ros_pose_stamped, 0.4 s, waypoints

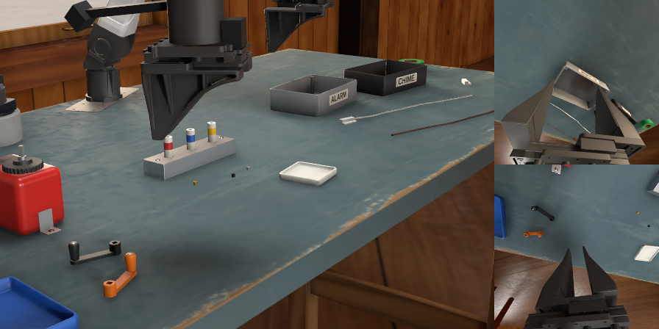R 400 -290 923, 2 -1 -100, -6 100 -1, 22. L 399 297 920, -1 4 -100, -1 100 4, 75. Camera 680 -1021 1136, -24 92 -31, 97 24 -1
right_pose: {position: {x: 0.3999, y: -0.2903, z: 0.9232}, orientation: {x: -0.031, y: 0.999, z: -0.004, w: 0.009}}
right_gripper: {position: 0.0221}
left_pose: {position: {x: 0.3985, y: 0.2971, z: 0.9201}, orientation: {x: 0.005, y: -1.000, z: -0.021, w: 0.007}}
left_gripper: {position: 0.0750}

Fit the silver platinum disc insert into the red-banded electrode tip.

right_pose: {position: {x: 0.4236, y: -0.1444, z: 0.8764}, orientation: {x: -0.193, y: 0.977, z: 0.005, w: 0.087}}
right_gripper: {position: 0.0136}
